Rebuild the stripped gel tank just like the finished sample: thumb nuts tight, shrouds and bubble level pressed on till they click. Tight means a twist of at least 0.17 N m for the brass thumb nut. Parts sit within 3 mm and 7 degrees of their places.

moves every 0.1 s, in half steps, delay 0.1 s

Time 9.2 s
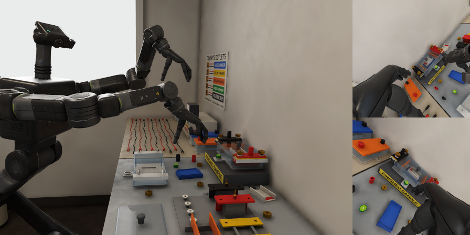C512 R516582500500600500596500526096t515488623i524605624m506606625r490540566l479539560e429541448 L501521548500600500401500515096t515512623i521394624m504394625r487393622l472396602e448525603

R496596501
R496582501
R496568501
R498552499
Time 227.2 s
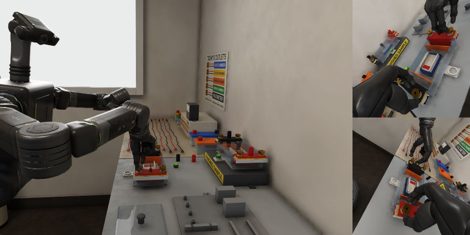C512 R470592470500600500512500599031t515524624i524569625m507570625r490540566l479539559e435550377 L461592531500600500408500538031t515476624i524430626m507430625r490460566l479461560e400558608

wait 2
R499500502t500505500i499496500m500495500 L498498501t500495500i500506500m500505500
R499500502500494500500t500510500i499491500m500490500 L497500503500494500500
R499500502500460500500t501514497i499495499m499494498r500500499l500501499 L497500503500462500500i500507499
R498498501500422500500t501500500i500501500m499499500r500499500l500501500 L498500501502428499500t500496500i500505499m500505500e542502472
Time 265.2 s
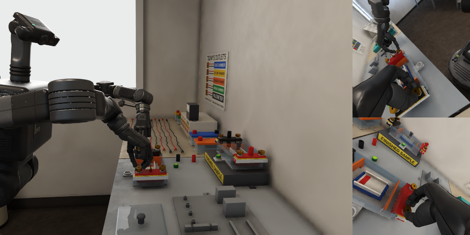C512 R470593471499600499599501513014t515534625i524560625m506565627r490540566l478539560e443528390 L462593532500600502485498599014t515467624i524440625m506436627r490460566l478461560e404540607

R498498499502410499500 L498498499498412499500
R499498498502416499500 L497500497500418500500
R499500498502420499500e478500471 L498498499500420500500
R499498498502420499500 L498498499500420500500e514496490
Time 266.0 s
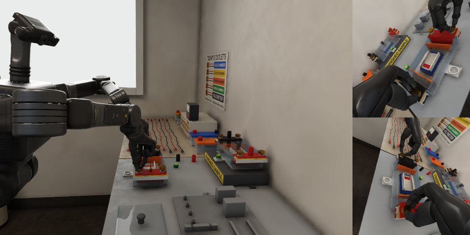C512 R470593470500600499531501595012t515534625i524560625m506560625r490540566l478539560e434533377 L461593532500600501404500529012t515467624i524440625m507440625r490460566l478461560e401534608

R498500501500400500500 L499500498499400498500
R498498501499388498500 L499498498500388500500e586492421
R499498502500378500500 L499498498501378502500
R498498501502374499500e554512597 L498498499501376502500e577468396
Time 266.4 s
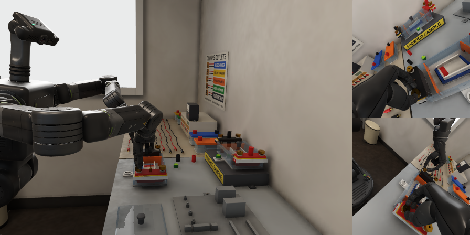C512 R471593470500600499466501594012t515534625i524560625m506560625r490540566l478539560e441542384 L462593532500600500406500465012t515467624i524440625m507440625r490460566l478461560e414533598

R498502501502398499500 L496502499502398499500e556468418
R496508501500444500500 L496508501502442499500
R496512499498506501500 L496512499501504502500
R498510499498566499500 L496512499501566502500e469496546
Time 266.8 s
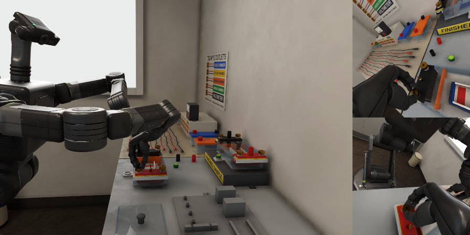C512 R471594471500600501416499554011t515534625i524560625m506560625r490540566l478539560e448544399 L462594531501600500447501415012t515467624i524440625m507440625r490460566l478461560e425528583

R499510496498608499500 L496510499501608502500e441494578
R499510496498624499500 L496508499501624502500m500498502e422504594
R499510498500622500500t501501499e446472417 L496508501501622504500m500498503e418512593
R498508501502610499500i500503501e455446440 L497508503501612502500e418514578
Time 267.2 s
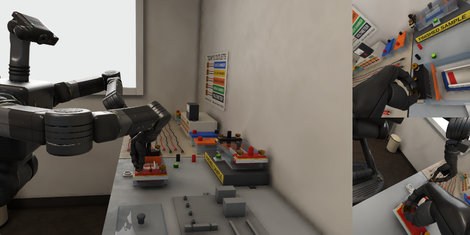C512 R470594470500600499458501591011t514533625i523558625m506560625r490540566l478539560e442542386 L462594531501600501410501456011t516467624i524440625m506441624r490460566l478461560e417527594

R498508501500600500500e463414464 L497508503499602502500t498500500m500497503e424512564
R498508499500590500500i501505502e474416487 L497510503499590502500m500496503e440514547
R498508499500582500500t502501500e481426499 L497510503499580502500m500495503e457510531
R498508499502574499500i501506502e490442509 L497510503498574501500m501494503e467506524
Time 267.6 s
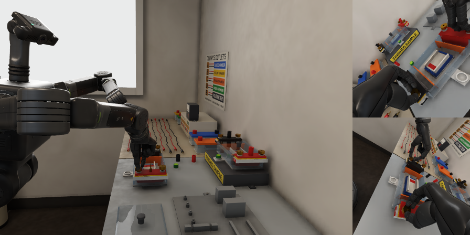C512 R470594470500600499517501599011t514533624i523558624m506560625r490540566l478539560e435529378 L462594531500600501401500515010t516466624i524440625m506442624r490460566l478461560e403529606

R496508501500570500500t502501500e497456513 L499510502498572501500t498501501m501493504
R496510501501574502500i501507502 L499510504500574500500
R498508501501576502500t501501500 L501510504500576500500t498502501m501492504
R498508501502578499500i501508503 L501510504501578502500e507536502
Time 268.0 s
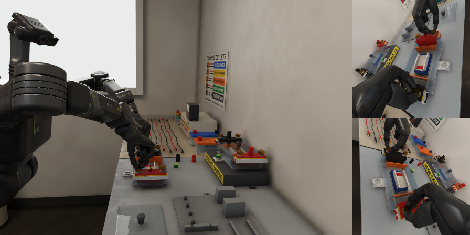C512 R470594470500600499566500575011t515533624i523558624m506561625r490540566l478539560e434521380 L461594531500600501424500565009t515465624i524440625m506442624r490460566l478461560e398529609

R499508502500582500500i501508503 L502510501499584502500m501491504e520558497
R499508502500588500500i501509503 L502510499498590501500e534576487
R499508504500598500500i501505501 L502510499498598501500t500500499e545572475
R499506502500610500500i500497499 L501508502499610502500m500489505e561552458
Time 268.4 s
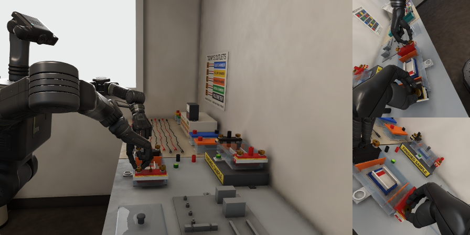C512 R470594470500600500595501532014t514533624i524565627m506561625r490540566l478539560e439520388 L462594532500600501467499594011t514467625i524440625m506443624r490460566l478461560e402538609

R499506504502620499500i499494498 L502508499499620502500t501500499e577530440
R499506504502626499500 L501510498499628502500t501500500m500488505e583518425
R499504502499614498500t504501501 L501508498498616501500e575510426
R499504502499572498500m500499499 L499508498500574500500m501487506
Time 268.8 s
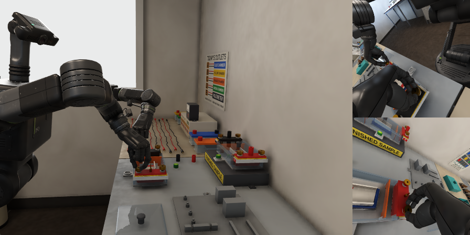C512 R470594470499600500591501458013t513533624i524562626m506561626r490540566l478539560e447519407 L462594532500600501540499592011t514467624i524440625m506442624r490460566l478461560e415545599

Rt505500500i500498499
Rt506500500m500498499 L498508499500506500500m501487506
Lm501487505
Rt506500501i500498500 Lm501486505
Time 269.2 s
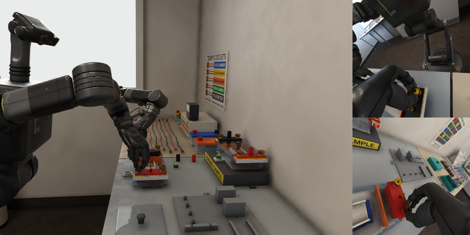C512 R470594470500600500573500432012t513534624i524561625m506562625r490540566l478539560e449520414 L462594532500600500567500574012t515467624i524440625m506441625r490460566l478461560e420545592

hold
Rm500497500
R499500502t506500500 L499506498m501485506
R501494502m500497499 L498498499500498500500
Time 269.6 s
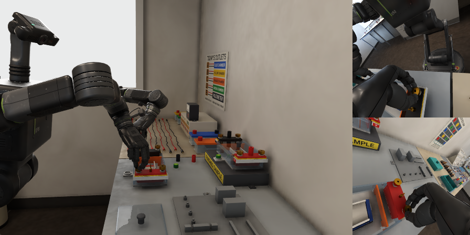C512 R470594470500600499573500432012t514534625i524560626m506561625r490540566l478539560e449520414 L462594532500600500567500574012t515467624i524440625m506441625r490460566l478461560e420545592

R501494502502468499500 L498496499500468500500
R501494502502422499500e481490439 L498498499500422500500
R496496499502386499500t499500500i500501500m500497499 L496500499499388498500m500499500e424494572
R493496498502376499500t496500500 L496496499499376498500m499510496
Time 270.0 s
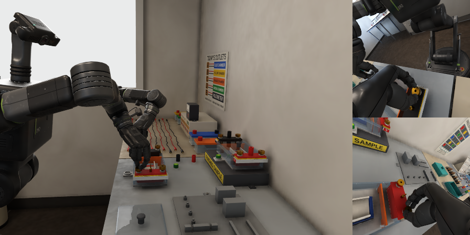C512 R471594471499600500586501449011t520534625i524559625m506560625r490540566l478539560e448519410 L462594532500600501550499587019t515467624i524440625m507428630r490460566l478461560e417545597

R495496497502382499500t495500500m500499500 L496496499499380498500m499511495e423476558
R498498499502392499500m500501500 L498498499498390499500m499508496e435466545
R501498498502400499500e456516417 L499496498498400499500
R499500498502408499500e460500438 L499498498498410499500
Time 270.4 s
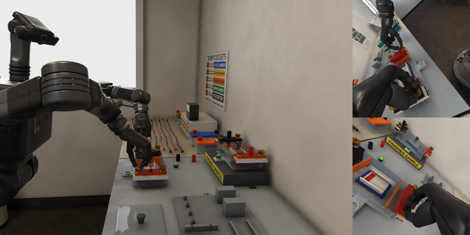C512 R470593471499600499597501523011t515534624i524560625m506559625r490540566l478539560e440520390 L461593532500600501475499597013t515467624i524440625m506438626r490460566l478461560e402541608

R499498498502414499500 L499496498499414498500
R498502499502418499500e476492473 L496502499500418500500e493496504
R500496500502424499500 L499496498500422500500e506508498
R502498499502426499500e498528484 L499498498500426500500
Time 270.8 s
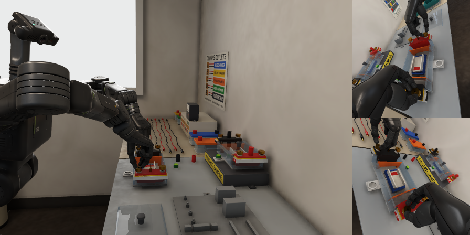C512 R470594470499600499568501573011t515534624i524560625m506560625r490540566l478539560e434520381 L461593532500600501426499567013t515467624i524440625m506439625r490460566l478461560e398535611

R500498500502430499500e505560482 L499498498499430498500
R499500498500426500500e512586484 L499498498499426498500
R498500499500418500500e520598499 L499500498500418500500
R500496500502408499500e528592519 L500496500500410500500
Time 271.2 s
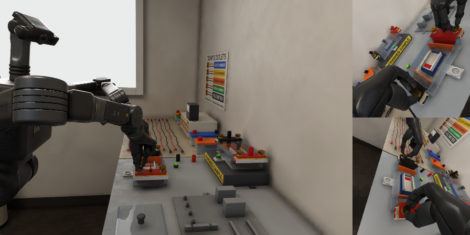C512 R470594470500600500527501596011t515534624i524560625m506560625r490540566l478539560e434529378 L461594532500600500403500525013t515467624i524440625m506440625r490460566l478461560e402537608

R498500499502398499500 L499498498500398500500
R498498501500386500500 L498498499500386500500
R498498501499376498500 L498500499500378500500e588490405
R499498502500374500500 L498500499500376500500e576460400
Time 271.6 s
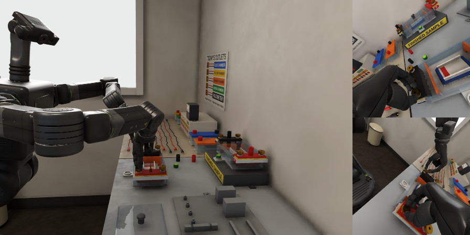C512 R470593470500600500463500593011t515534624i524560625m506560625r490540566l478539560e441542385 L462593531500600500408500461013t515467624i524440625m506439625r490460566l478461560e415536597

R499504502500406500500 L498504499502406499500e553460421
R498510501 L498508499
R498512499499520498500 L496512501501518502500
R497510497498576499500e470498436 L496510501501576504500e465496553
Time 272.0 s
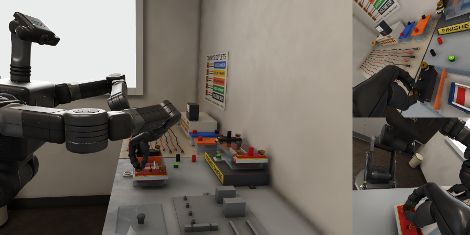C512 R471594471499600501416499554011t515534624i524560625m506560625r490540566l478539560e449545399 L462594531501600500447501415013t515467624i524440625m506440624r490460566l478461560e426530583

R499510496498614499500e454490409 L496510501501612504500e437496581
R499510498498626499500i500503501e448480407 L496508501501626502500t500499500m501498503e418502593
R499508498499618498500t501500500e449476421 L496508501499620502500e411510591
R500508500500608500500i500504502e458452443 L496508501499610502500m501496504e417514577
